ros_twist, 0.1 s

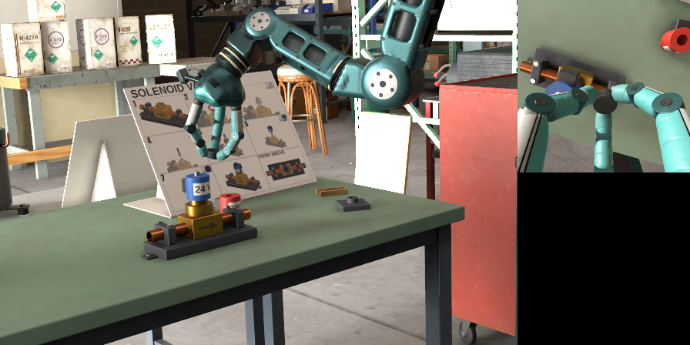R 514 88 169, 23 1 -97, -50 -86 -12, 21, tips 0 -17 152, 16 10 152, -18 10 152. Base. Camera -461 1349 444, 56 -81 -20, -83 -56 -5

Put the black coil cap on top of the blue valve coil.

twist: {linear: {x: -0.012, y: 0.136, z: 0.022}, angular: {x: -0.05, y: 0.51, z: 0.31}}
gripper: {position: 0.006}
thumb: {thumb_x: 0.000, thumb_y: 0.000, thumb_z: 0.000}
index: {index_x: 0.000, index_y: 0.000, index_z: 0.000}
middle: {middle_x: 0.000, middle_y: 0.000, middle_z: 0.000}
cmd_vel: {linear: {x: 0.000, y: 0.000}, angular: {z: 0.00}}
